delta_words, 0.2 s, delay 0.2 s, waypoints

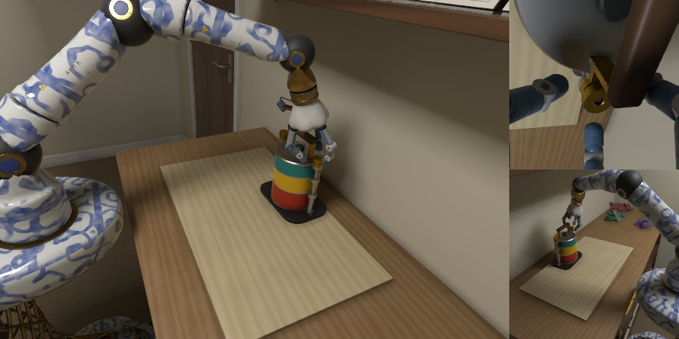R 170 374 661, 32 95 7, 94 -32 12, 47, tips 0 -32 147, 27 16 147, -27 15 147. Base. Camera 589, 3 54 84, 100 -5 0

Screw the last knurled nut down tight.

R right 7 down 1 near 16 tipaway 0 close 1t500501500m500500500 B500500499
